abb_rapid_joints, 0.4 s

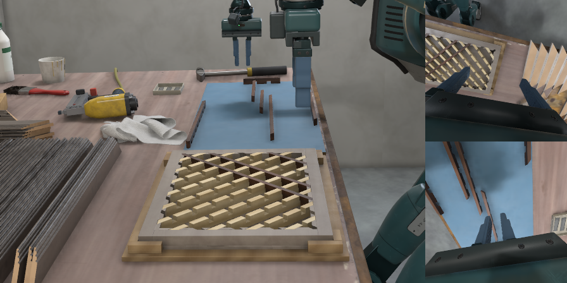R joints 86 76 -87 76 -91 89 -90, 445 -545 116, 0 0 -100, 100 0 0, 20. L joints 2 96 21 114 106 -108 27, 328 419 266, 0 -1 -100, 1 100 -1, 110. Torso joints 365. Base. Camera 380 1450 516, 8 -95 -30, -100 -7 -4
T_ROB_R: MoveAbsJ [85.6,75.9,-86.7,75.9,-90.8,88.5,-90.0], vmax, fine, tool0;
T_ROB_R: g_MoveTo 20.1;
T_ROB_L: MoveAbsJ [1.5,95.9,21.3,114.3,105.7,-107.7,27.4], vmax, fine, tool0;
T_ROB_L: g_MoveTo 110.0;
Set_torso [364.6];
Set_base [0.0,0.0,0.0];

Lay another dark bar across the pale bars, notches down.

T_ROB_R: MoveAbsJ [85.8,76.0,-86.7,76.3,-90.9,88.7,-89.8], vmax, fine, tool0;
T_ROB_L: MoveAbsJ [1.8,95.4,21.3,114.3,105.4,-108.1,27.3], vmax, fine, tool0;
Set_base [-0.8,-42.4,0.0];
